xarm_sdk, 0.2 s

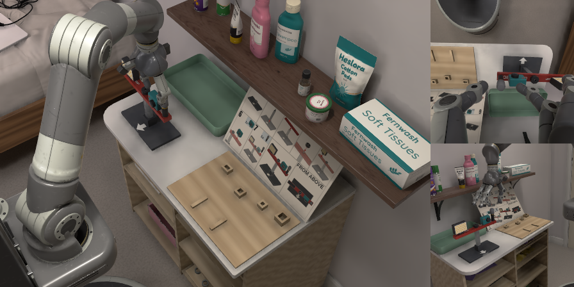R 493 319 286, 2 4 -100, -1 100 4, 58, tips 0 -42 176, 30 119 161, 0 40 178, -30 121 160. Camera 8 -733 1371, 36 54 -76, 83 -56 0
arm.set_servo_cartesian([492.9, 319.0, 285.9, 177.9, 1.3, -179.2])
arm.set_gripper_position(324)
arm.move_thumb(0.0, -41.8, 175.8)
arm.move_index(30.3, 119.4, 161.1)
arm.move_middle(0.0, 39.6, 177.9)
arm.move_ring(-30.3, 120.7, 160.4)

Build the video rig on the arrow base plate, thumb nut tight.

arm.set_servo_cartesian([456.3, 317.5, 300.7, 178.1, 1.0, -179.2])
arm.set_gripper_position(330)
arm.move_thumb(0.0, -43.2, 175.4)
arm.move_index(30.3, 123.8, 157.4)
arm.move_middle(0.0, 39.8, 177.8)
arm.move_ring(-30.3, 124.7, 156.9)
